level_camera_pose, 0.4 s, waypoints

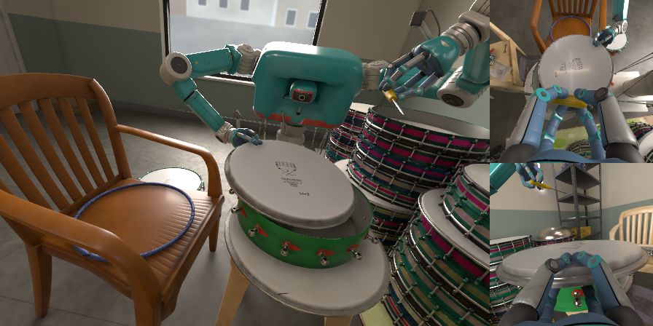R 73 279 673, 56 -17 -81, -44 77 -46, 1, tips 0 -8 127, 10 0 124, 0 7 119, -8 0 119. L 333 48 513, -63 77 8, -43 -44 79, 18, tips 0 15 122, 15 0 122, 0 -16 122, -16 0 122. Camera 959, 5 46 88, 99 -11 0
R518570418556483419456577454001t500500500i500500500m500500500r500500500 L583512378437577508457456579018t500500500i500500500m500500500r500500500

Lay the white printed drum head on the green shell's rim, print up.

R518576419556483419456577454000t500512495i492500496m500495496r508500496 L583512378437577509457456579003t499477485i471502480m496532477r533501476
